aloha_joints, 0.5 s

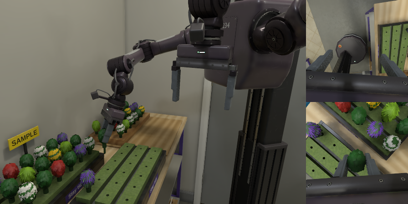R joints 70 34 -88 96 -64 -32 128, 538 -86 186, 37 9 -92, 24 -97 0, 36. L joints 157 62 -135 137 -83 31 -159, 332 259 417, 0 0 -100, 72 -70 0, 110. Torso joints 836. Base. Camera 566 690 546, -26 -93 -28, -96 26 2
[2.748, 1.089, -2.354, 2.398, -1.446, 0.539, -2.771, 1.00, 1.227, 0.596, -1.529, 1.669, -1.122, -0.565, 2.239, 0.33, 0.836, 0.000, 0.000, 0.000]

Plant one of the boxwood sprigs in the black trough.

[2.749, 1.090, -2.354, 2.399, -1.447, 0.540, -2.772, 1.00, 1.227, 0.194, -1.544, 1.381, -1.172, -0.624, 2.358, 0.29, 0.835, 0.000, 0.000, 0.000]
